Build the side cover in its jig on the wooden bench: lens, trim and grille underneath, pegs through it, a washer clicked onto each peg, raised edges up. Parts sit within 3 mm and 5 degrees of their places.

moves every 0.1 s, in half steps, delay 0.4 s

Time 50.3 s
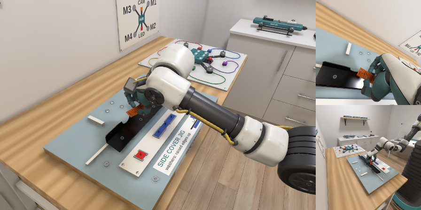C538 R493596370495600503432494573010t518529607i518563608m507544563r490542557l479540552e578572310

R595508558501480502500
R590514556501484502500
R564524541501490502500
R538534523500494500500
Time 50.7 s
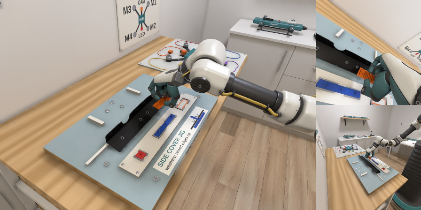C538 R512597382493600504420492560010t518529607i518563608m507545562r490542556l478541551e605562327

R516526508500498500500
hold
hold
hold
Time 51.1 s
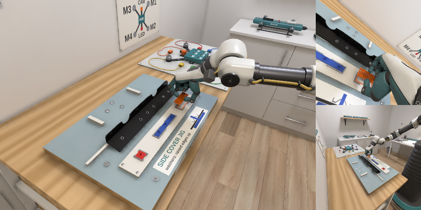C538 R526602391491600504416491553010t518529607i518563608m507545562r490542556l478541551e619549335

R500504500495496498500
R498508501488494498500
R498508501490496497500
R499504498
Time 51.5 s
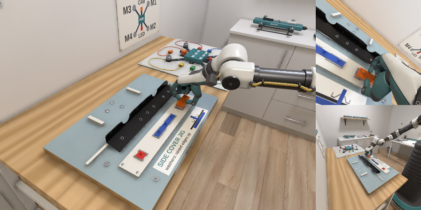C538 R526604391491600504416491553010t518529607i518563608m507545562r490542556l478541551e619549335

hold
R502496495
R501496493
hold
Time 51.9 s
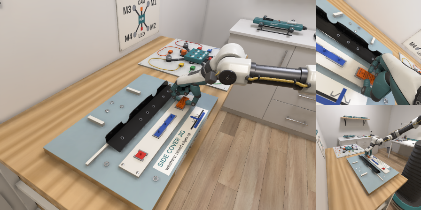C538 R526606392493600498414495551010t518529607i518563608m507545562r490542556l478541551e617550335

R498500496494500496500
R499502498488500492500
R497502499487500490500
R497502499491498493500
